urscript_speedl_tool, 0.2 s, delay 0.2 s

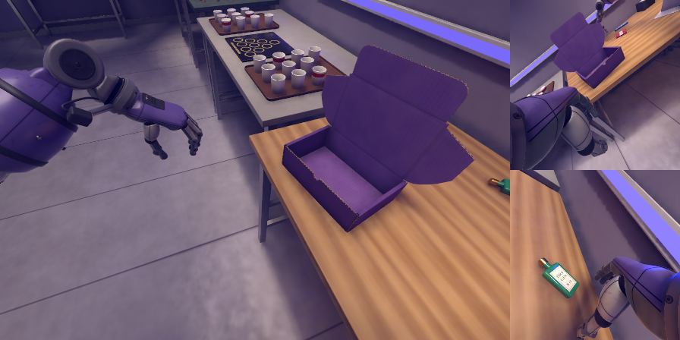R 726 406 276, 15 98 -9, 50 0 87, 88, tips 15 -5 124, 21 98 125, 4 98 125, -13 99 122. L -173 348 354, -1 100 0, -96 -1 -29, 47, tips 15 -15 124, 21 -78 126, 4 -78 125, -13 -79 121. Base. Head 0 49. Camera 474, 0 76 65, 100 0 0

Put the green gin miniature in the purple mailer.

speedl(in_tool([0.147, 0.038, 0.007, 0.02, 0.00, 0.11]), a=5) # right
rq_move(20) # right
set_thumb([0.000, 0.000, 0.000]) # right
set_index([0.000, 0.000, 0.000]) # right
set_middle([0.000, 0.000, 0.000]) # right
set_ring([0.000, 0.000, 0.000]) # right
speedl(in_tool([0.000, 0.000, 0.000, 0.00, 0.00, 0.00]), a=5) # left
rq_move(129) # left
set_thumb([0.000, 0.000, 0.000]) # left
set_index([0.000, 0.000, 0.000]) # left
set_middle([0.000, 0.000, 0.000]) # left
set_ring([0.000, 0.000, 0.000]) # left
set_base([0.000, 0.000, 0.00])
set_head([0.00, 0.00])
